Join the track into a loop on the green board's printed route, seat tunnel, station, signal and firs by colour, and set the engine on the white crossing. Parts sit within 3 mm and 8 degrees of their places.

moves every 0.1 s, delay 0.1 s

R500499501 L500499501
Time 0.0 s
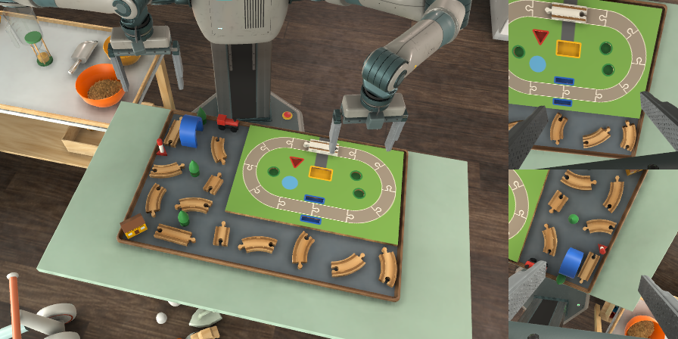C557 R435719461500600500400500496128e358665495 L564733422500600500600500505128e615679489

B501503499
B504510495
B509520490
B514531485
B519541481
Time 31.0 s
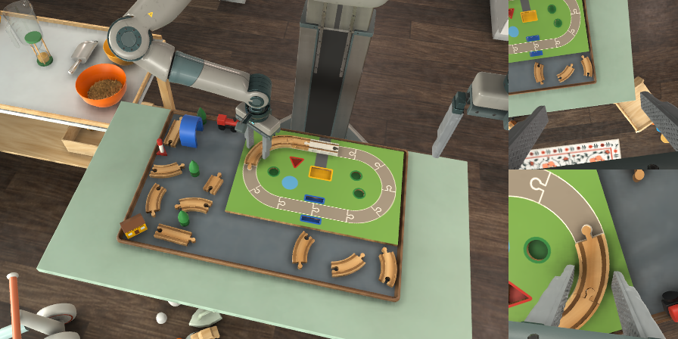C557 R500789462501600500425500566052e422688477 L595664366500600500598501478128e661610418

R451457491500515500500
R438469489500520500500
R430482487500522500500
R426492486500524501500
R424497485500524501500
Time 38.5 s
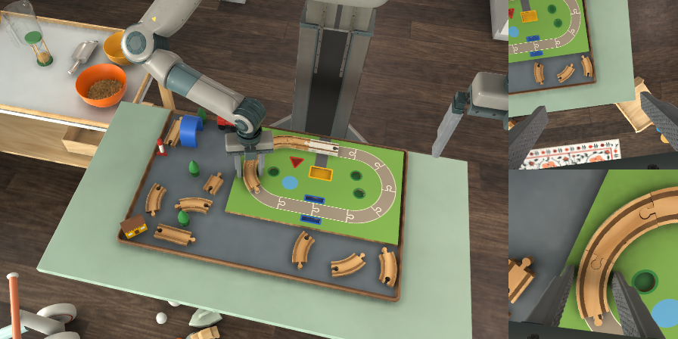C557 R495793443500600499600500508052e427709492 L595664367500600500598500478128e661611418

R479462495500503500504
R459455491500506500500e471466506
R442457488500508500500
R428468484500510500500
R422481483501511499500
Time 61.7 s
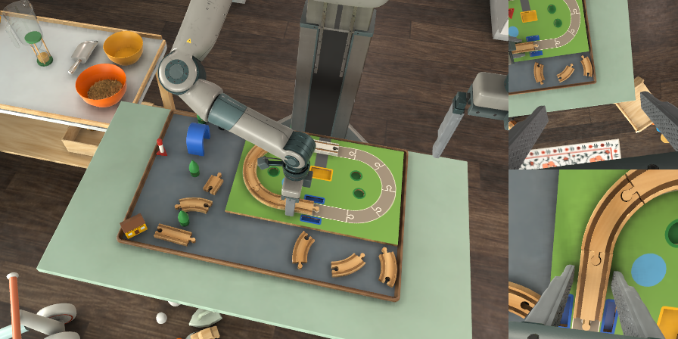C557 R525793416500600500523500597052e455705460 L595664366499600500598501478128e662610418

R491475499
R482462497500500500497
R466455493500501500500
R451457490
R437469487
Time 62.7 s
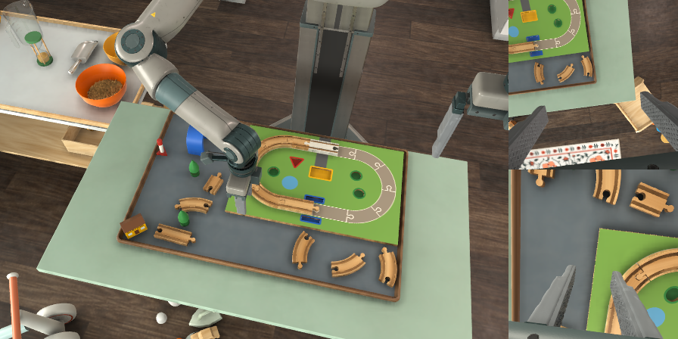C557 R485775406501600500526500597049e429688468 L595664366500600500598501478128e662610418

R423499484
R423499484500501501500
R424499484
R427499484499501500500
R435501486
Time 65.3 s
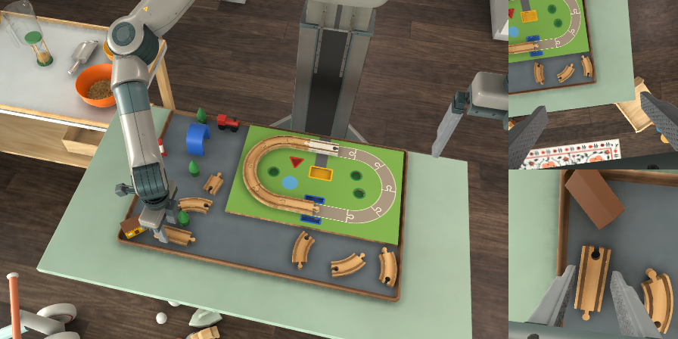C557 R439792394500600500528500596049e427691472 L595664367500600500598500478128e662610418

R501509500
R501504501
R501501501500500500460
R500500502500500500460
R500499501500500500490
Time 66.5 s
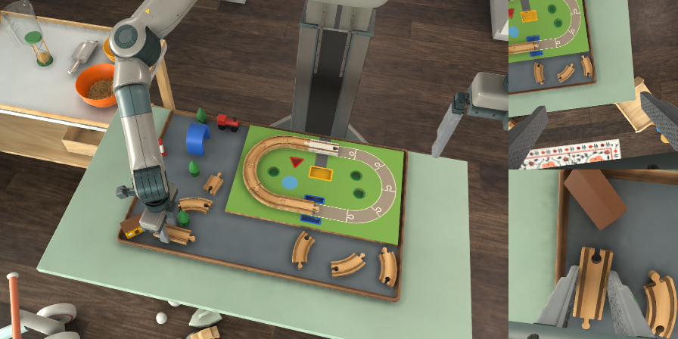C557 R439790394500600500528500596039e426689472 L595664366500600500598500478128e662610418

R508448502
R521458504
R535472506
R554486508
R566494509500499500500
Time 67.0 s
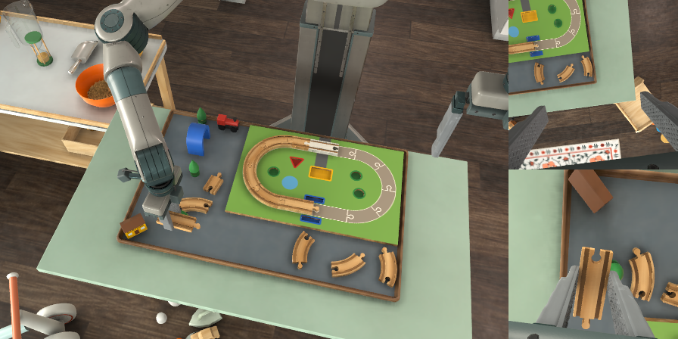C557 R448775396500600500528500596039e422683473 L595664367500600500598500478128e662610418

R576498511e518507483
R579499511500498499500
R580499511
R580499511
R580499512500499500500
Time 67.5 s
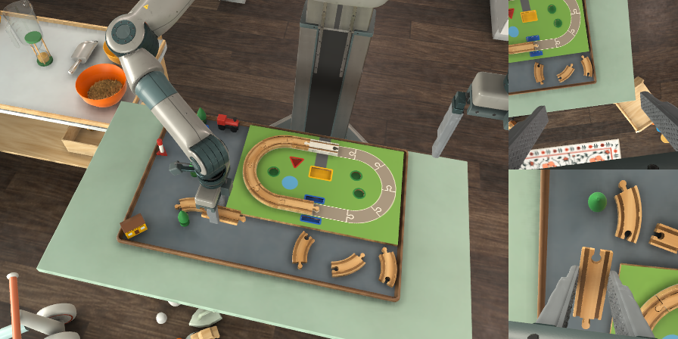C557 R480774400500600500526500596039e430686466 L595664367500600500598500478128e662610418

R580499511500498500500
R580499511
R580499511
R579501512500499499500
R579505512
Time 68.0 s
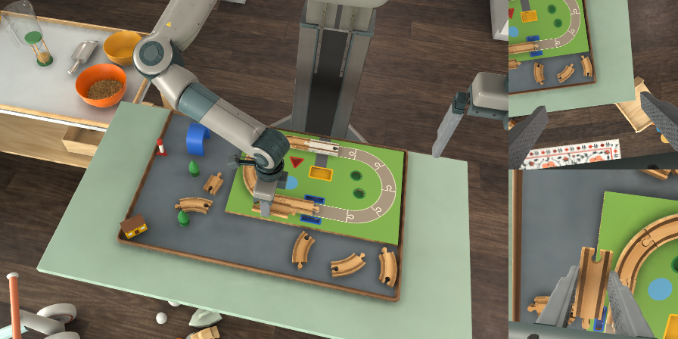C557 R514774405500600500525500597039e447692456 L595664366500600500598500478128e662610418

R578515512500498499500
R576525511
R568532510
R556534509499499500500
R538526506
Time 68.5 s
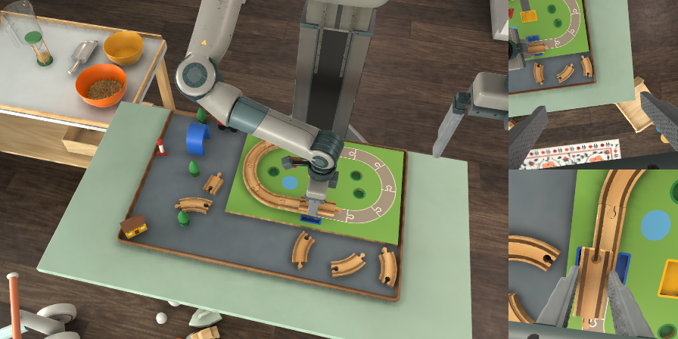C557 R544785409500600501523499597039e471701450 L595664366499600500598501478128e662610418

R521517504
R509507502
hold
hold
hold
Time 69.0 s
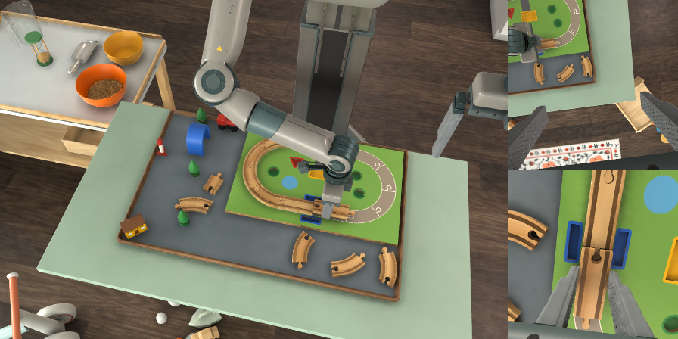C557 R550789410500600500522500597039e476704450 L595664367500600500598501478128e661610418

hold
hold
hold
R498499501
hold
hold
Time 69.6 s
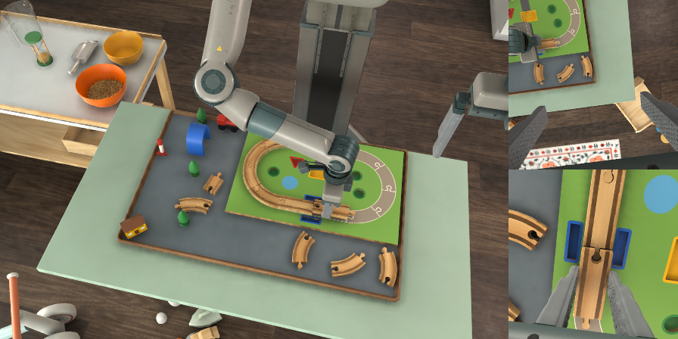C557 R550789410500600500522500597039e476704450 L595664366499600500598501478128e662610418

hold
R500499501
R501499501500500501500
R501501502
R500503502
hold
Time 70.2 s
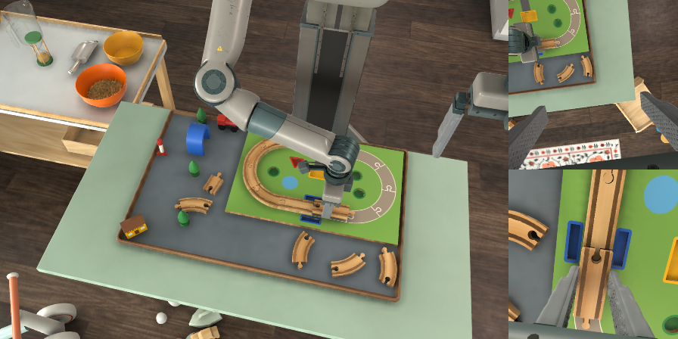C557 R550789410499600500522500597039e477704450 L595664366499600500598501478128e662610418

R499502501
hold
hold
hold
R500503501500500499500 L499499502
R499506501 L499500502
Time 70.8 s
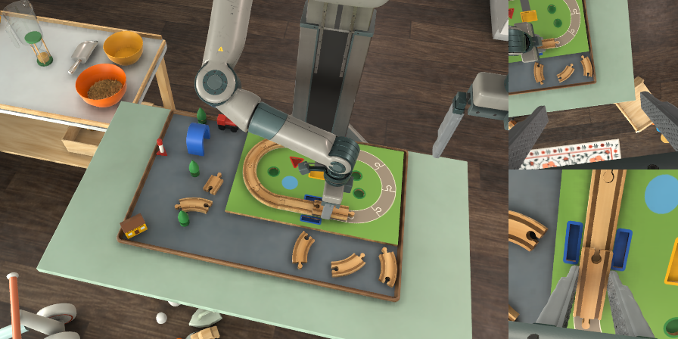C557 R550791410499600500522500597039e477704450 L595664366499600500598501478128e662610418

R499507501 L499502502
R499504501500500500513 L499504502
L498508502
R500500501 L498513501
L498520501
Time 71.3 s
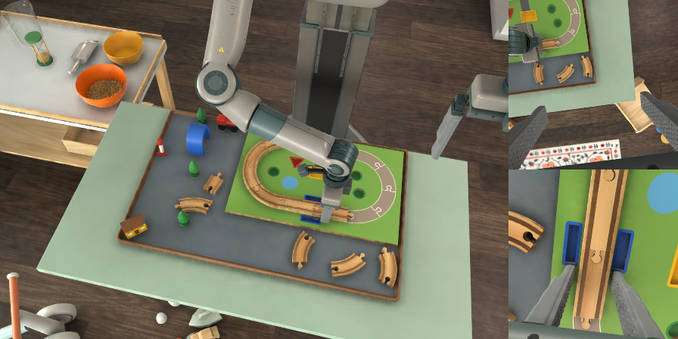C557 R550793410500600500522500597052e478705451 L595666367500600500598500478128e662612418

R499499501 L497527501
R498496501 L497535501
R494491501 L497541501500501500460
R482479502 L496550502500501500460e500523494
R467466504500499499500 L496557501500501500460e499527493
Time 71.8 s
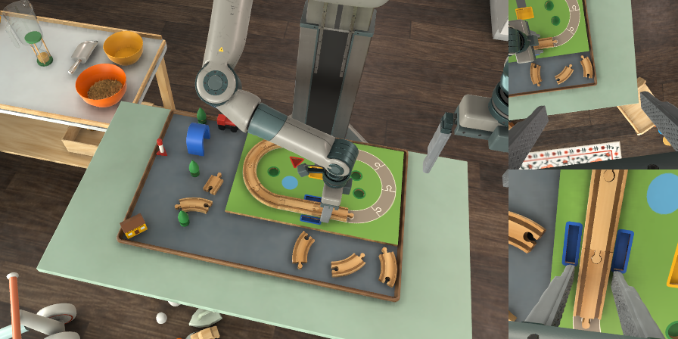C557 R549792410500600500523500597052e476704451 L594680366500600500598500478107e663619416

R446449506 L495565502500501500460e499531493
R430438508500498500500 L495570501499500500464e497534492
R419434509 L495576502499500500500e495536492
R414439510500498500500 L495580501499501500500
R413454510501498500500 L495584501
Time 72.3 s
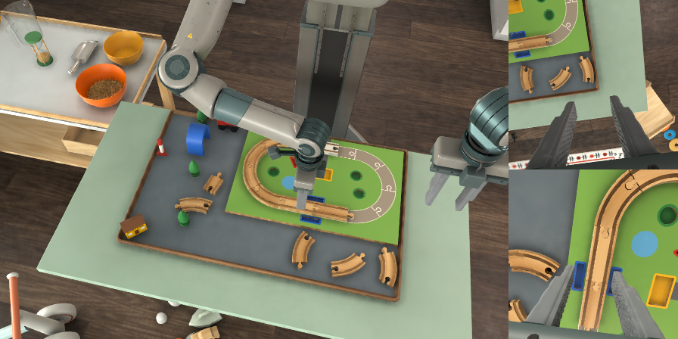C557 R524770412500600499521501598052e447691455 L592708366500600500597500478047e662633413

R412469510 L495585501
R412484510501498501500 L494586501e483545492
R412492509 L494584501e481544493
R413497510 L495581500499501500500e480543495
R415499509500499500500 L496577501e480546497
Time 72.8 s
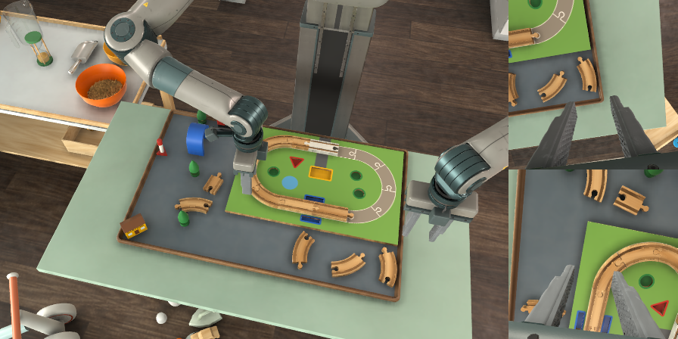C557 R488760415500600500518500598052e421680472 L590744366500600501597500477047e656651410

R423499509500498500500 L496571501e479543498
R434500508 L496566501e478540499
R454499506 L497559501e479536500
R472499503 L498552501e480533501
R488499502 L499544500499501500500
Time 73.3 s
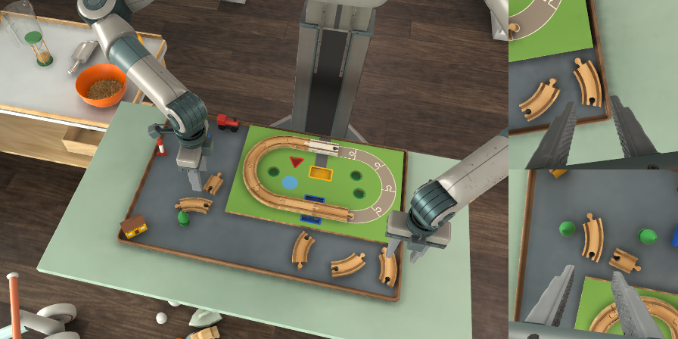C557 R460760417500600500516500599052e410675485 L588773366500600500597500476047e649667410

L499536500
L499528500
L499521501
L499514501
L500509501
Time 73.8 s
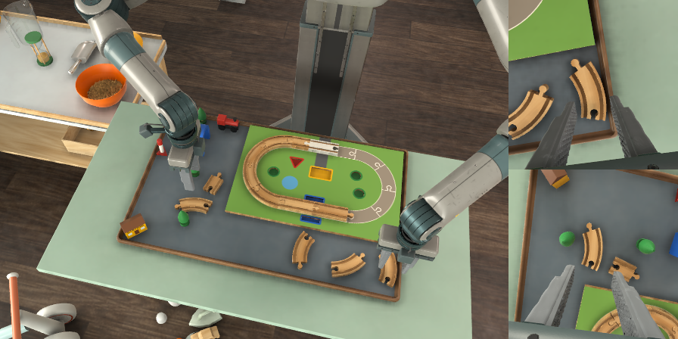C557 R458760417500600500516500599052e410674486 L588787365500600500597500475047e644675411

L500505501
hold
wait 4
R501499500
R502499500 L501498502
hold
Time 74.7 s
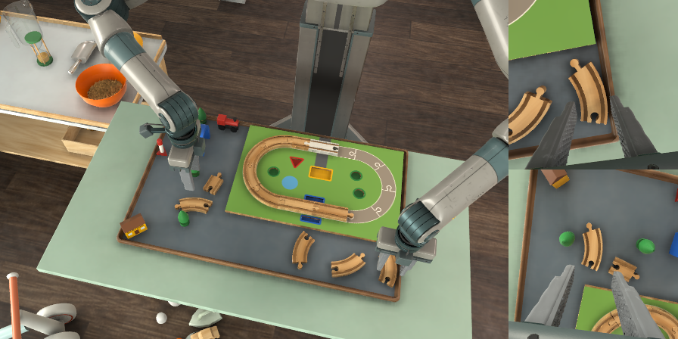C557 R458760417500600500516500599052e410674486 L588789365500600500597499475047e644676411

hold
hold
L501502500
L501505500
L501509500
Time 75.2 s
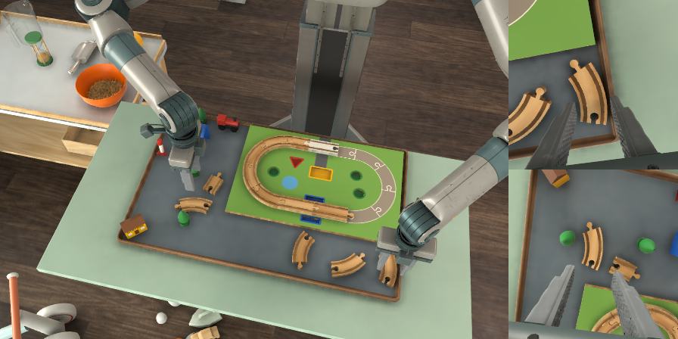C557 R458760417500600500516500599052e410674486 L588790365500600500597499475047e644676411

L500512500
L500511501
L500508501
L498503502
L496500502
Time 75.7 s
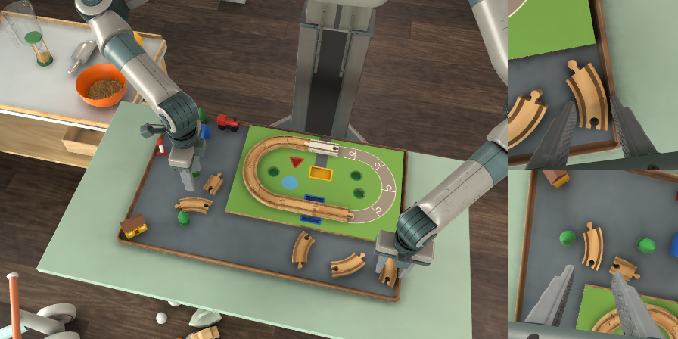C557 R458760417500600500516500599052e410674486 L588794365500600500597499475047e642679412

L493499503
L492499503
L493499503
L495499503
Le494499498
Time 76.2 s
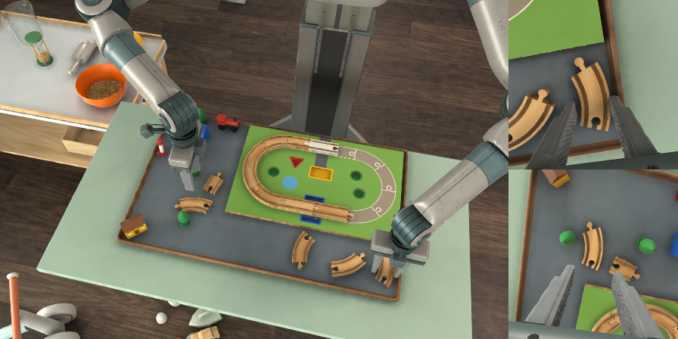C557 R458760417500600500516500599052e410674486 L585794366501600500597499475047e640680412

hold
hold
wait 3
L501503501
L501506501
hold
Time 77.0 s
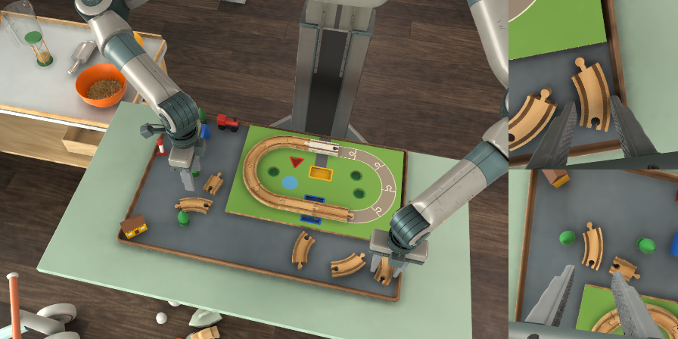C557 R458760417500600500516500599052e410675486 L584795366500600500597499475047e639680411

L501502500500500501460
L501500500500500501460
L501499501500500500490
L501499501500500500490
L501498501500500500490
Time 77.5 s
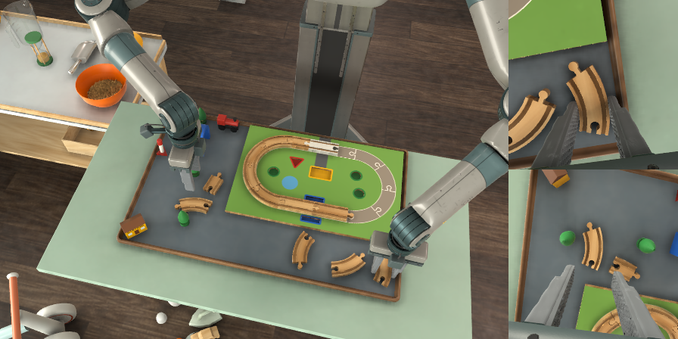C557 R458760417500600500516500599052e410675486 L585796366500600500597500475040e639680411

L501495502
L500489504500502500500
L498477510500509500500
L495468519500517500500
L491470533500529500500e514477496
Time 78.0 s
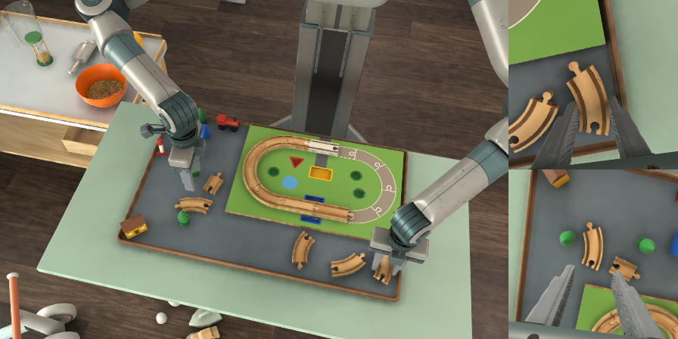C557 R458760417500600500516500599052e410675486 L584790369500600500594500467040e642676411

L488478545500538500500e511481497
L486488555501546500500e504487497
L485494559501551499500
L485498560501552499500
L484501558501551500500
